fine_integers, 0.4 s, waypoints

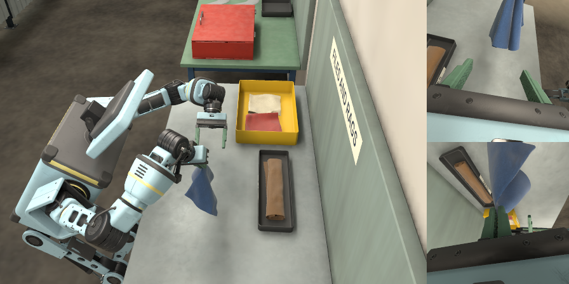R 550 -144 311, 31 46 -83, -95 15 -27, 3. L 556 49 231, 0 -83 -55, -100 -1 1, 89. Base. Camera 706 -1137 1276, -9 75 -65, 100 9 -3
54975,-14450,31105,-17317,18820,1818,349,55623,4867,23146,16367,-16175,8693,8857,0,0,0

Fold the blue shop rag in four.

54979,-14463,31114,-17313,18821,1816,0,55619,4861,23138,16368,-16174,8692,8857,-2,3,0
